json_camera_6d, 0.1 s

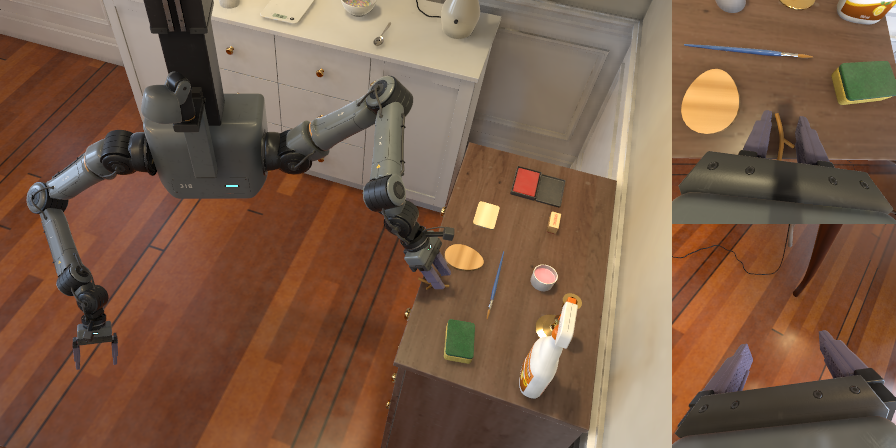R -732 421 1803, -6 96 29, -93 5 -37, 94. L 265 136 1487, 53 72 45, -46 69 -56, 36. Base. Camera 2236, 1 -62 -78
{"right": {"position": [-0.732, 0.421, 1.803], "rotation": [0.370, 0.287, -0.884, -0.927, 0.053, -0.370], "gripper": 0.094}, "left": {"position": [0.265, 0.136, 1.487], "rotation": [0.710, -0.091, -0.698, -0.461, 0.689, -0.559], "gripper": 0.036}, "base": [0.000, 0.000, 0.000]}

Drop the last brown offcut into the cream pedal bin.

{"right": {"position": [-0.732, 0.421, 1.803], "rotation": [0.370, 0.287, -0.884, -0.927, 0.054, -0.370], "gripper": 0.094}, "left": {"position": [0.265, 0.147, 1.498], "rotation": [0.710, -0.091, -0.698, -0.462, 0.689, -0.559], "gripper": 0.036}, "base": [0.000, 0.000, 0.000]}
